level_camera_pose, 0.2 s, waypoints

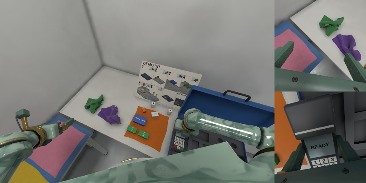R 257 659 203, 0 100 1, 93 0 -36, 66. L -359 471 190, -13 74 65, 98 1 19, 110. Base. Head -12 52. Camera 749, 0 78 62, 100 0 0
R564665301500600501593500464066 L410618298487574565598501519110 B500500500 E500500

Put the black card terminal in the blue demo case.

R570667299501600501592500462060 L410618297
